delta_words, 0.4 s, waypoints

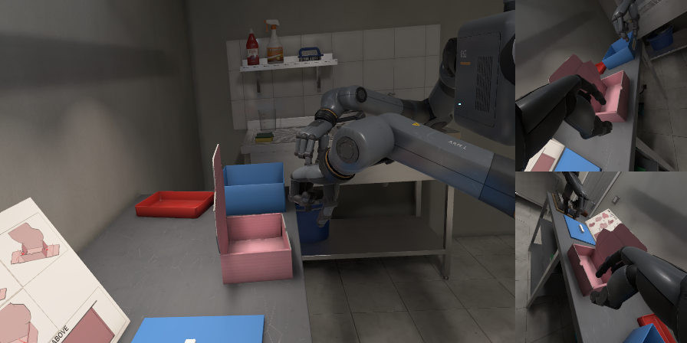R 129 279 1109, -18 97 -18, -67 -26 -69, 17, tips 17 23 123, 25 69 125, 6 44 75, -13 40 66. L 89 291 780, -14 97 22, 51 26 -82, 21, tips 17 -21 123, 26 -71 124, 6 -44 75, -13 -40 67. Base. Camera 469, -2 25 97, 100 7 0

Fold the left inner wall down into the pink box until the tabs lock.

done
